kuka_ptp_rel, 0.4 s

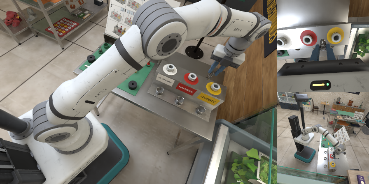R joints 21 45 59 0 76 -40, 693 -240 233, -1 0 -100, 32 -95 0, 20. Torso joints 445. Base. Camera 124 -259 687, 41 32 -85, 72 -69 9

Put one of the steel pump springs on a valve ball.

PTP_REL {A1 2.86, A2 6.95, A3 -12.14, A4 0.00, A5 5.17, A6 -2.91}
GRIP(0.0)
